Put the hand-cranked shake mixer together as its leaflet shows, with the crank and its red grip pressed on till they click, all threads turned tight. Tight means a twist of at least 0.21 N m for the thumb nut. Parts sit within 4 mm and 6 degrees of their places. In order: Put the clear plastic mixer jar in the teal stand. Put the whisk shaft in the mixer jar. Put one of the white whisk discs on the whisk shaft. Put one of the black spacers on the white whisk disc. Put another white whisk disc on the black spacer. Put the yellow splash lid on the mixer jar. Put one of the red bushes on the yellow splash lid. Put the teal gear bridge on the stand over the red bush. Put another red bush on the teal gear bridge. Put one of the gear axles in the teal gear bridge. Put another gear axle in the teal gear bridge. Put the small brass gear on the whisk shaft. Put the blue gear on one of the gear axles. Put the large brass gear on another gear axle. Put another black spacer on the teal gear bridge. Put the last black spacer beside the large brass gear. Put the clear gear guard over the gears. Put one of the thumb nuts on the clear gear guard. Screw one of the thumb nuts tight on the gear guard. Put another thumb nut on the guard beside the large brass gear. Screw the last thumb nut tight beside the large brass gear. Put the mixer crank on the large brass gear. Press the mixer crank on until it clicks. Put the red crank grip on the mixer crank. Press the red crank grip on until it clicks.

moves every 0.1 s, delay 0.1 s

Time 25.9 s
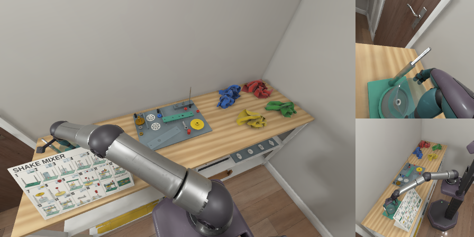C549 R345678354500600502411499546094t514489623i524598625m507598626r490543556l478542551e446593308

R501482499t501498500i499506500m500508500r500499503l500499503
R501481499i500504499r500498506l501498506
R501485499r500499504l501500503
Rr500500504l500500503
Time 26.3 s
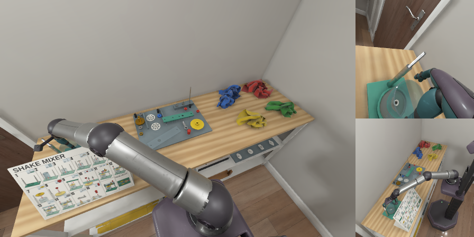C549 R345673354500600502411499546096t515488623i524604625m507607626r490541561l478540556e447590308

Rr500500502l500500502
Rr500500502
Rr500500502
Rr500500502l500500501
Rr500499501
Rr500499501
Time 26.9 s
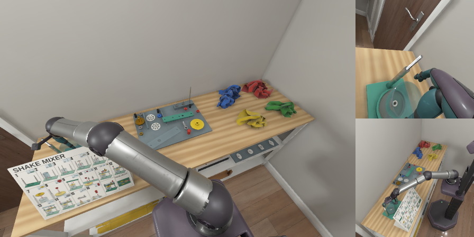C549 R345672354500600502411499546096t515488623i524604625m507607626r490540566l478540559e447589308

R503498500l501499501
R504498500
hold
hold
hold
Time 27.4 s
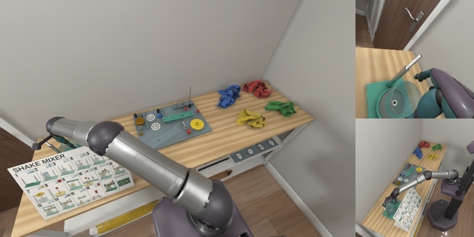C549 R346671354500600502411499546096t515488623i524604625m507607626r490540566l479539560e448589308

hold
Ri499502499m500499500
Ri497502499m499482499
Ri494502499m498455487
Ri493502499m499444463
Ri495502499m501462455
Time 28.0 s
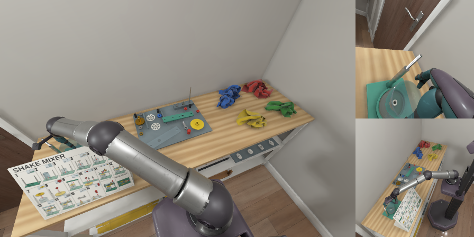C549 R346671354500600502411499546080t515487623i518605624m505560609r490540566l479539560e448589308

Rm501484469
hold
Rm500498494
hold
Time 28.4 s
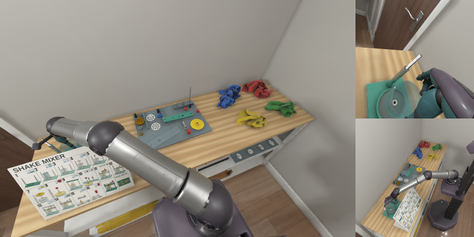C549 R346671354500600502411499546072t515488623i515605624m506544578r490540566l479539560e448589308

R503491500500501500500t500512502i500489502
R505478502500503500500
R512462507500506500500t500512500i500487499
R523451513500508500500t500509496i499489492
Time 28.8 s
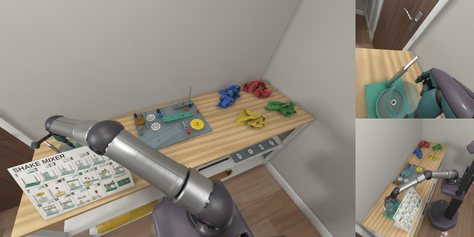C549 R347666355500600502412499548053t515500625i515593626m506543575r490540566l479539560e449585307

R535447521500510500500t500510490i500488486
R545450528500511500500t501512483i501489484
R552457532500511500500t501510486i502490490
R557464535499511500500t500511492i501490496
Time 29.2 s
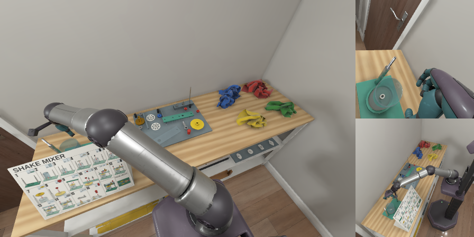C549 R359651363500600502418499558029t517515609i516576608m506543575r490540566l479539560e456571306

R560470537499511500500t500510497i501489499
R562475539499512500500t501512499i500495500
R563479539500512500500i500495500
R564482539500512499500t500497499i500498499m500501499r500500499l500500499
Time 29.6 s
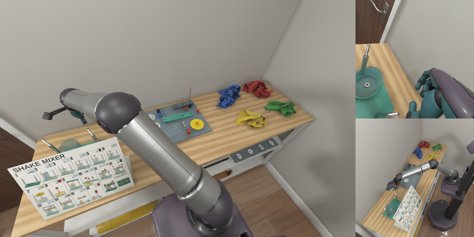C549 R377643375500600501426499567012t517528606i517567608m506543575r490540566l479539560e466560308

R564484539500511499500t500497500i500498500r500501500l500500499
R565487540500511499500t500499500i500499500l500501500
R565489540500511500500t500503500l500500501
R565491540500512500500t500503500m500500501
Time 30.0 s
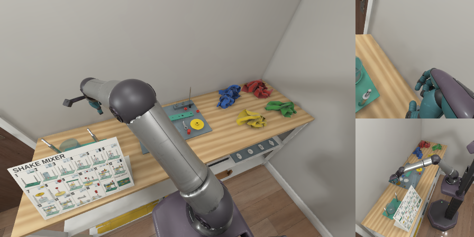C549 R397639388501600502435499576013t517527606i517565608m506544574r490541566l479539560e475554310

R565492540500512500500t501504499i501495498m500500499r500500499l500500499
R565494540500512500500t500502500i500499500m500500501r500499500l501500500
R565495541500511500500t500503499i500497499m500500499r500500499l500500499
R565497541499511500500t500500501i499502501m500500501r500499500l500500501
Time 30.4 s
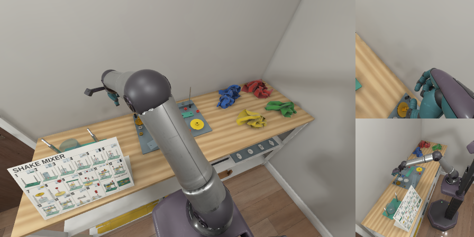C549 R416637401501600501445499584008t517530606i518563607m506543574r490540566l479539559e483551313

R565497541500511500500i500501501
R565498540500512500500
R566500540500512500500
R566501540500512500500r500501500
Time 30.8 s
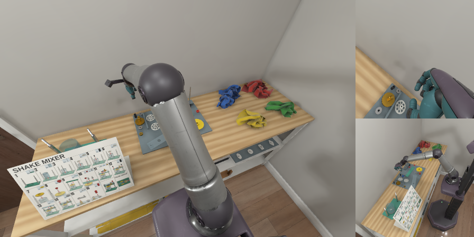C549 R436636414501600501456500590009t517530607i518564608m506543574r490540566l479539560e490550318

R566502541500511500500
R565503541500511500500
R565504541500511500500
R565506540500512500500l500500499
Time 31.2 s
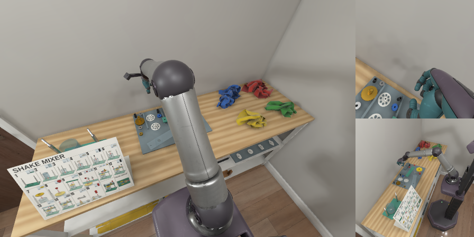C549 R456637427501600500467500595009t517529607i518564608m506543574r490540566l479539560e496552324

R565506540500512500500
R565508540500512500500
R565509540500511500500
R564511540500511501500
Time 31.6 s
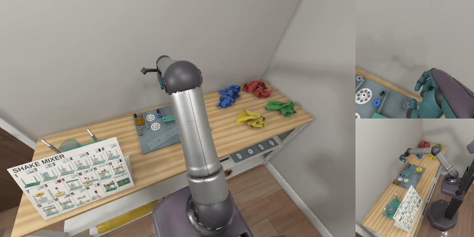C549 R476640440501600500480501598009t517529607i518564608m506543574r490540566l478539559e501557332

R564512540501511501500
R564513539501512500500
R563515539501512500500
R562518539500512500500
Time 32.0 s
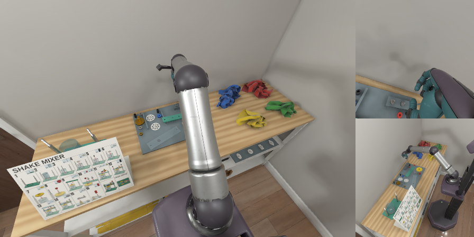C549 R496644453500600500492500600009t517529607i518564608m506543574r490540566l478539559e508566341

R561523538500512500500
R559527536500511500500
R551530530501510500500
R538532522501509500500
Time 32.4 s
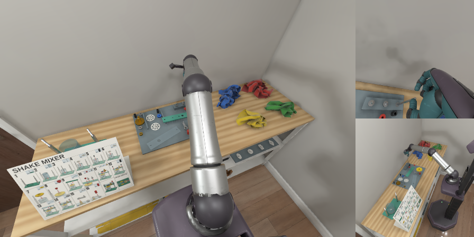C549 R514652465500600499505501600009t517529607i518564608m506543574r490540566l478539559e514580351

R523527513
R512517506
hold
hold
